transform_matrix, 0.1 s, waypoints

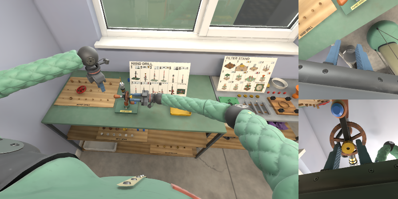R 688 300 145, -20 98 0, -98 -20 -3, 35. L 570 425 337, 0 0 -100, -56 -83 0, 34. Base. Camera 137 26 896, 59 15 -79, 25 -97 0
right matrix: 0.033 -0.979 -0.200 0.688 0.012 -0.200 0.980 0.300 -0.999 -0.035 0.005 0.145; gripper: 0.035
left matrix: 0.828 -0.560 -0.001 0.570 -0.560 -0.828 0.001 0.425 -0.001 -0.001 -1.000 0.337; gripper: 0.034
base: 0.000 0.000 0.000

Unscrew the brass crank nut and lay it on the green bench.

right matrix: -0.417 -0.887 -0.198 0.688 -0.080 -0.181 0.980 0.300 -0.906 0.424 0.005 0.145
left matrix: 0.828 -0.560 0.002 0.569 -0.560 -0.828 0.002 0.425 0.000 -0.003 -1.000 0.337
